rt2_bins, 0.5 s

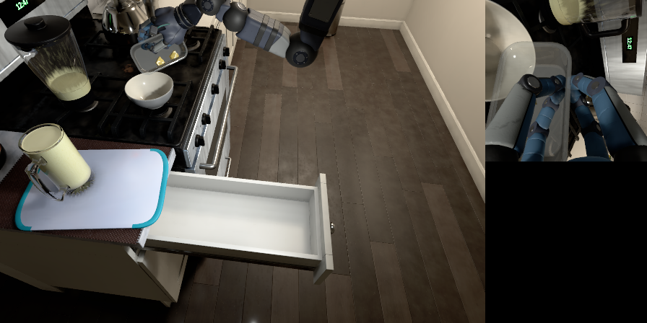R 518 22 353, 84 4 -54, 29 -88 39, 2, tips 0 -10 146, 8 1 147, 0 8 146, -10 -1 145. Base. Camera 68 717 774, 13 -60 -79, -97 -22 2

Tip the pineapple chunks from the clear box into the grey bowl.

0 139 145 124 63 134 178 255 128 128 128 128 128 128 128 128 128 128 129 129 128 128 128
